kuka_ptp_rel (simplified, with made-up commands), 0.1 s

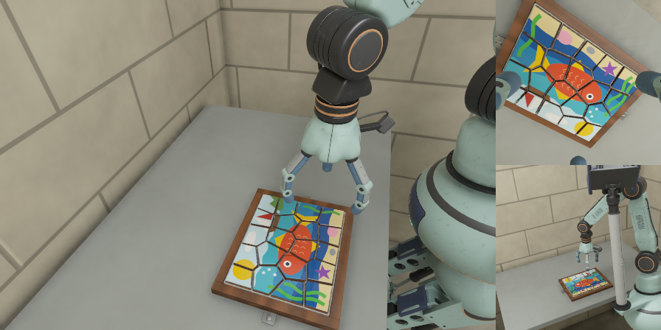R joints -39 2 127 -7 44 -50, 266 216 192, 0 0 -100, -6 100 0, 110, tips 0 -63 147, 55 31 146, -55 32 147. Torso joints 276. Base. Camera 239 625 580, 29 -71 -64, -94 -34 -5

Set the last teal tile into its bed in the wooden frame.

GRIP(110.5)
